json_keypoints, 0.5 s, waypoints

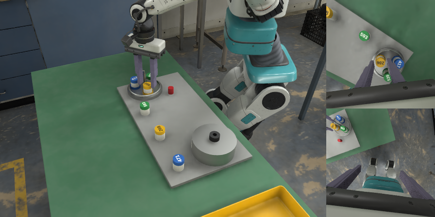R 282 45 325, 0 0 -100, 0 -100 0, 128. L 445 380 73, 0 0 -100, 93 -37 0, 43. Camera 316 1243 664, 7 -77 -63, -100 -7 -2
{"right": {"points": [281.9, 45.0, 445.5, 281.8, 119.1, 325.5, 281.8, -28.9, 325.4]}, "left": {"points": [445.0, 379.5, 192.8, 473.9, 367.9, 72.8, 415.9, 391.3, 72.9]}}

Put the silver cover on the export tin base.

{"right": {"points": [281.6, 44.9, 445.4, 281.6, 119.0, 325.5, 281.6, -29.0, 325.3]}, "left": {"points": [405.7, 426.2, 228.5, 433.3, 413.2, 108.3, 376.6, 439.8, 108.7]}}
